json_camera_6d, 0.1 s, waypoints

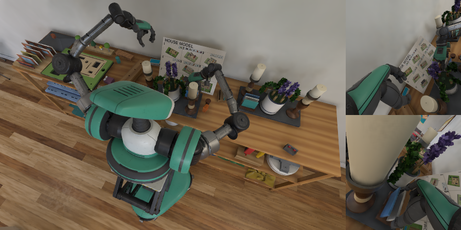R 126 -172 1147, 0 53 85, -96 -25 16, 62, tips 15 -5 125, 15 97 126, 6 45 63, -10 43 56, -22 42 51. L -135 -383 926, 4 46 89, -75 60 -28, 38, tips 15 -21 124, 24 -73 125, 6 -74 125, -10 -40 66, -22 -39 59. Base. Camera 1815, -2 -49 -87
{"right": {"position": [0.126, -0.172, 1.147], "rotation": [-0.296, 0.810, -0.506, -0.955, -0.251, 0.156], "gripper": 0.062, "thumb": [0.015, -0.005, 0.125], "index": [0.015, 0.097, 0.126], "middle": [0.006, 0.045, 0.063], "ring": [-0.010, 0.043, 0.056], "little": [-0.022, 0.042, 0.051]}, "left": {"position": [-0.135, -0.383, 0.926], "rotation": [0.656, 0.656, -0.374, -0.754, 0.597, -0.276], "gripper": 0.038, "thumb": [0.015, -0.021, 0.124], "index": [0.024, -0.073, 0.125], "middle": [0.006, -0.074, 0.125], "ring": [-0.010, -0.040, 0.066], "little": [-0.022, -0.039, 0.059]}, "base": [0.000, 0.000, 0.000]}

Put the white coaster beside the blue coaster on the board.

{"right": {"position": [0.126, -0.178, 1.138], "rotation": [-0.296, 0.811, -0.505, -0.955, -0.254, 0.152], "gripper": 0.065, "thumb": [0.015, -0.008, 0.124], "index": [0.015, 0.099, 0.126], "middle": [0.007, 0.044, 0.063], "ring": [-0.010, 0.042, 0.056], "little": [-0.022, 0.042, 0.051]}, "left": {"position": [-0.134, -0.383, 0.925], "rotation": [0.656, 0.656, -0.374, -0.754, 0.597, -0.276], "gripper": 0.037, "thumb": [0.015, -0.020, 0.124], "index": [0.024, -0.073, 0.125], "middle": [0.006, -0.073, 0.125], "ring": [-0.010, -0.041, 0.066], "little": [-0.021, -0.039, 0.059]}, "base": [0.000, 0.000, -0.001]}
